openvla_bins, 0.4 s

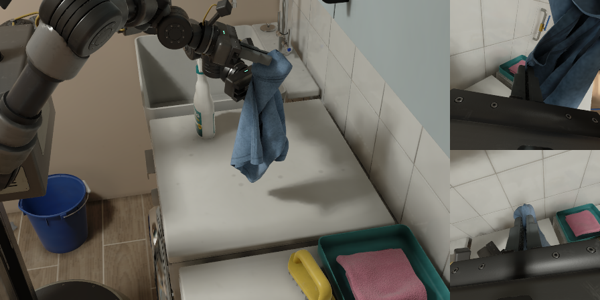R 86 -199 1197, 92 24 32, 11 60 -79, 7. L 120 -112 1298, 69 56 -47, -72 43 -54, 2. Base. Camera 995, -3 -80 -61

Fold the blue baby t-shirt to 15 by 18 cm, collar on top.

132 128 130 127 124 127 18 131 121 135 131 126 131 0 128 128 128
